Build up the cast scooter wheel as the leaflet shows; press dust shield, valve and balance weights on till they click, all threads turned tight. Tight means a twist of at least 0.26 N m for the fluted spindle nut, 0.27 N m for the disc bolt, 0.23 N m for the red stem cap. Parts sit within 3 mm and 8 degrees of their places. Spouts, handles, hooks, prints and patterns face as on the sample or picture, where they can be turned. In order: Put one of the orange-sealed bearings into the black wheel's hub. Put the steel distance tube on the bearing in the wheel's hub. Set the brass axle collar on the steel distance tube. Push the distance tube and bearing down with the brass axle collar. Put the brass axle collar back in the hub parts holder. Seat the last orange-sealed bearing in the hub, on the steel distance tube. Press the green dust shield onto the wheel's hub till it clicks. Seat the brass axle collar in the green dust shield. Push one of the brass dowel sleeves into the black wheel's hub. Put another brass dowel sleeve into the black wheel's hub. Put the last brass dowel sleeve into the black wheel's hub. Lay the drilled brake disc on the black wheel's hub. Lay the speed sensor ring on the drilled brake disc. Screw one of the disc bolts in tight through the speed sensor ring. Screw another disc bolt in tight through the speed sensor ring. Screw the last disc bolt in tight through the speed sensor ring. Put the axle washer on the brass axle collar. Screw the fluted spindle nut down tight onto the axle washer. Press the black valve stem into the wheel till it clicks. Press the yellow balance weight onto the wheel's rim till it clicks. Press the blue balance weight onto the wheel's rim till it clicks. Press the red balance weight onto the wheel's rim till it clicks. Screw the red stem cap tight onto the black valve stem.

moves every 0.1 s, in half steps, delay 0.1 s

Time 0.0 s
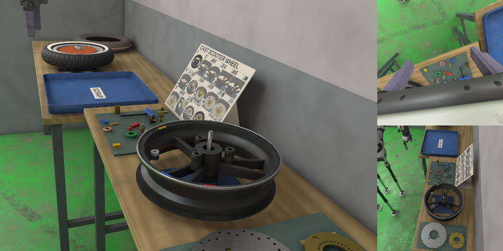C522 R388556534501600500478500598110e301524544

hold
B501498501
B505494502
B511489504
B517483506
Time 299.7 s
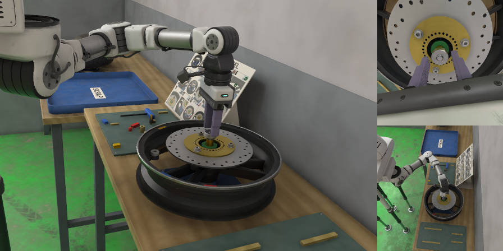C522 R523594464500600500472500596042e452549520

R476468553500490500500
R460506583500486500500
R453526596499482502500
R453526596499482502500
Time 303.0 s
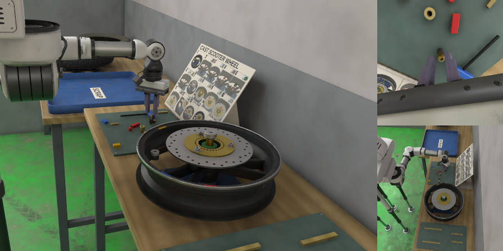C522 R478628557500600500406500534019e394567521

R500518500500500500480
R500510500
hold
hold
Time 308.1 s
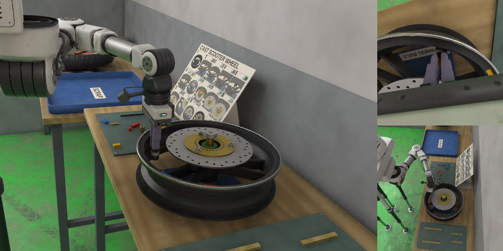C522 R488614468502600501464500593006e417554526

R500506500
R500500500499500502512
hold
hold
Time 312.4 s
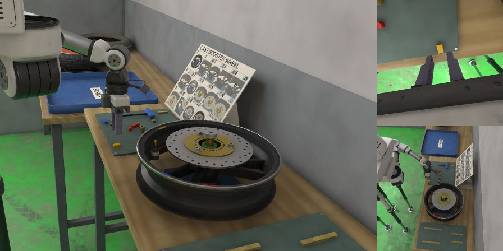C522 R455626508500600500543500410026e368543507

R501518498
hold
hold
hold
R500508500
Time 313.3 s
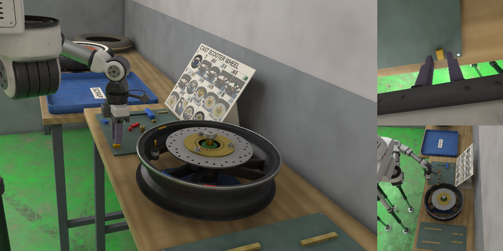C522 R455633508499600501543501410026e369547509

R500516500
hold
hold
R500500500501500498474
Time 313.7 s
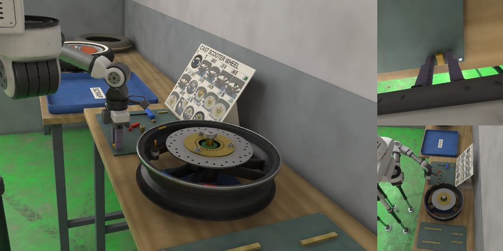C522 R455636508499600501543501410026e369548509

hold
hold
hold
hold
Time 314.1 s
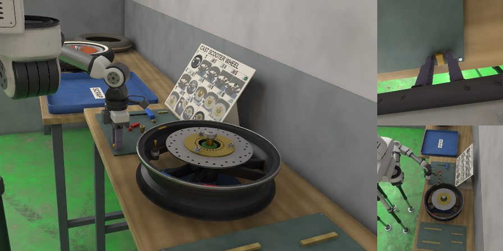C522 R455636508500600501543501410013e369548509

hold
hold
hold
R500486500
R500470500
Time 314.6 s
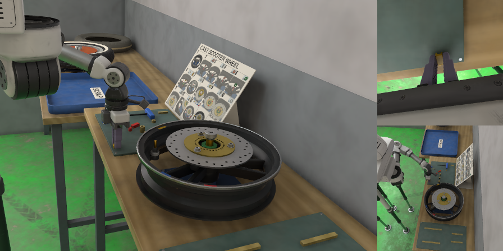C522 R455635508500600501543501410013e369548508

R505444498500498500500
R513424494499494502500
R528412489499490502500
R544412485500486500500
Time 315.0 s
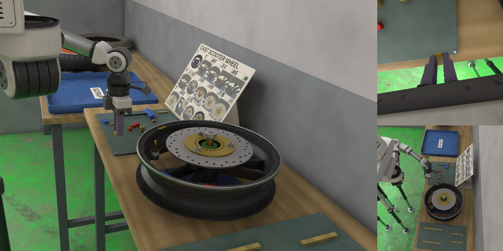C522 R458619507500600501547501412013e370539508

R562420479500480500500
R575432473500476500500
R585444468498474499500
R587456467498472499500
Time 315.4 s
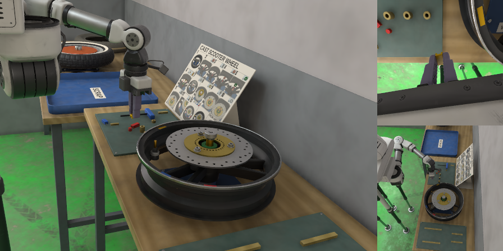C522 R474604501500600501561501421013e385530514

R584474470500472500500
R572492474500476500500e579510528
R542512484501486498500e546542526
R515524495e518540515
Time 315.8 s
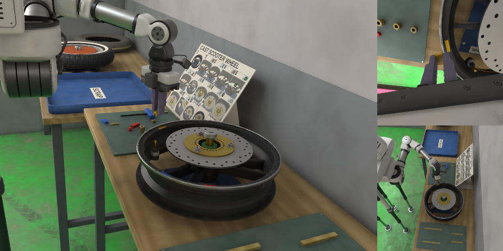C522 R489601496500600501574500432013e402531520

R502518501
R500506500
hold
hold
R500510500
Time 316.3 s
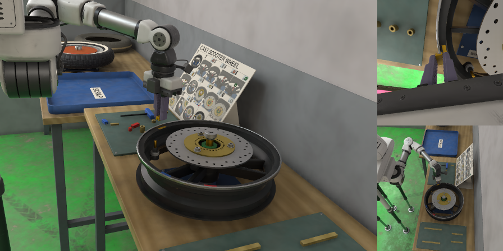C522 R489604496500600501574500432013e402534520

R500520500
R500524500
R500524500
R500522500
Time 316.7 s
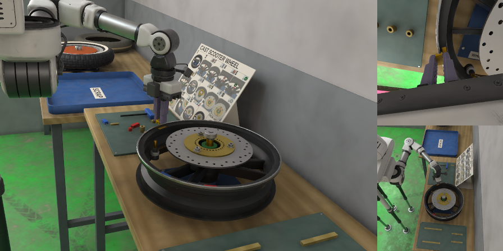C522 R489608496500600501574500432012e403536521

R500518500
R501514498
hold
hold
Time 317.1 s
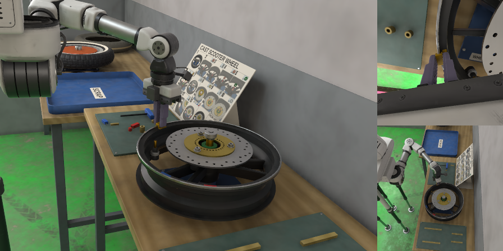C522 R489609496501600501574500433013e403536521

R500506500
R500502500499500502511
R501500498
hold
hold
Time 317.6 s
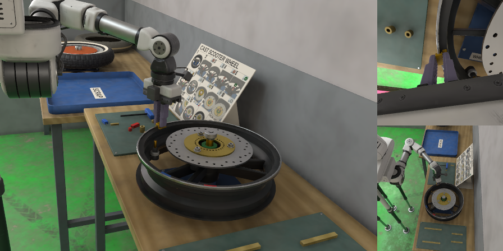C522 R489609496500600501574501433016e404536521

hold
hold
hold
hold
R499488502
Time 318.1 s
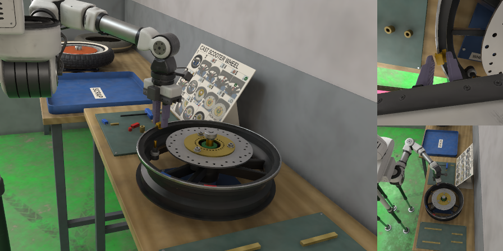C522 R489609496500600501574501433024e404536521

R496476505500498500500
R482468519501488498500
R467470537500474500503
R452492554500462500500
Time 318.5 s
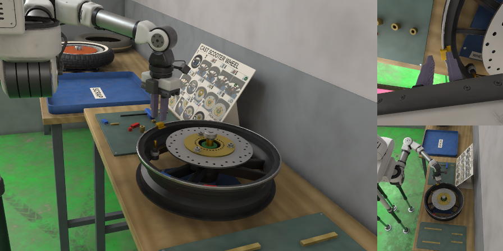C522 R485603500500600501580500440024e398533519

R442518568500456500500
R436530572500452500500
R436530572500452500500
R436530572500452500500
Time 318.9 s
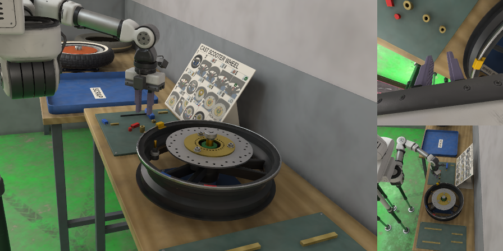C522 R472608515500600500596500471027e382534514

R436530572500450500500
R436530572500450500500e451520477
R438530573500452500500
R438530573502452501500
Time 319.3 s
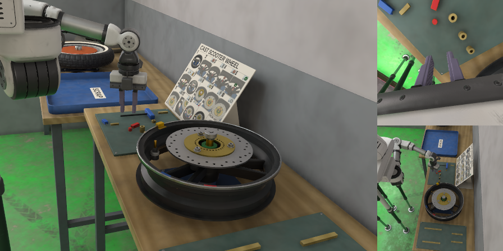C522 R458615531500600500600500509027e371538508

R436530572502452501500
R436528572500452500500
R439528571500452500500
R444530564500456500500
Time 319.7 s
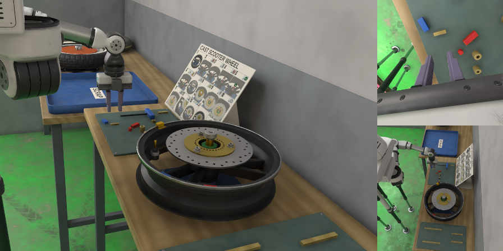C522 R443621546500600500590500544027e365541505

R453530555502464501500
R470530534501478503500
R489526513
R499516504500498500500
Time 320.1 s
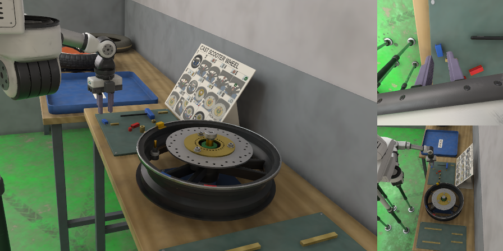C522 R436628554499600500580500559027e365544505

hold
hold
hold
R501508498500502500500
R499518497
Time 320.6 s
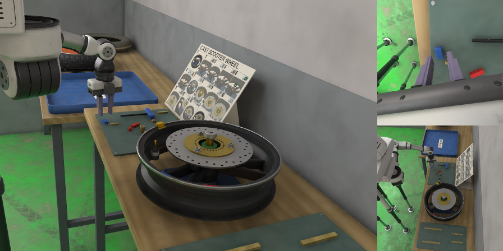C522 R436629554500600500580500559027e365545505

R499526497500502500500
R499530497500502500500
R500526500
R500516500
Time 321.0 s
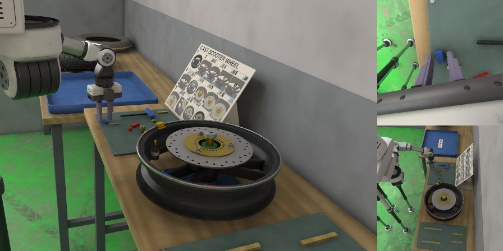C522 R436635554500600500581500558027e365548506

hold
R500502500
R500500500500500500473
hold
R500500500
hold
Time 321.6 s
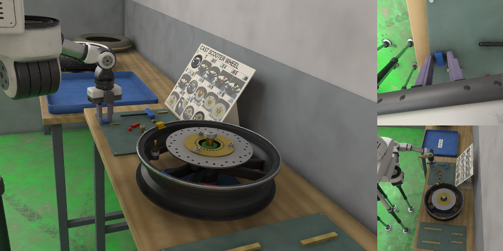C522 R436636554500600500581500558027e365549506

hold
hold
hold
hold
R500486500
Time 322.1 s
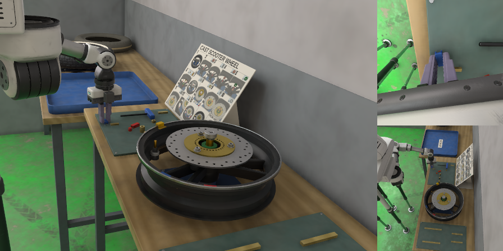C522 R436636554500600500581500558013e365549506

R501470498500502500500
R506450485500510500500e493478491
R515434467500520500500
R525438441500536500500
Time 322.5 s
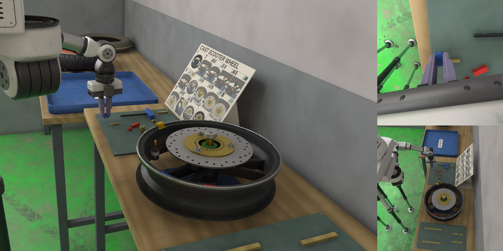C522 R438626550500600500585500552013e363543504

R534450421500550500500
R539456410500556500500
R539458408498558499500
R540460411498558499500
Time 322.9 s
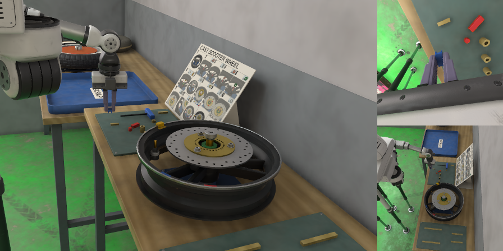C522 R446615532500600501599500514012e363536501

R540460411498558499500
R541460409499558502500
R541458409499558502500e520488514
R540458411498558499500e526492516
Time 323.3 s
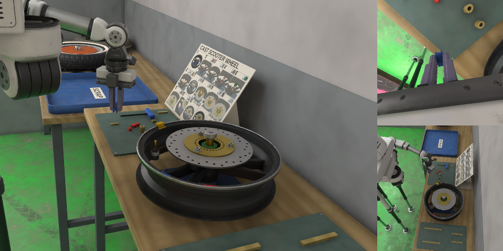C522 R455606512500600501595501470012e367532503

R539460410498558499500
R540460411498558499500
R540460411498556499500
R540460411498556499500
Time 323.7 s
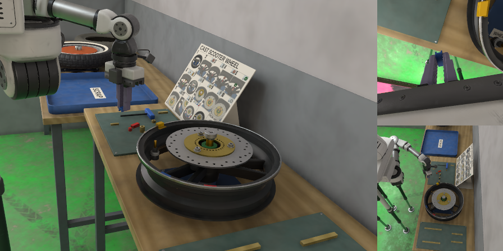C522 R464597492500600501574500432012e375528508

R540460411497558501500
R540458411499558502500
R543458409500558500500e600504542
R542460411498558499500e612520543
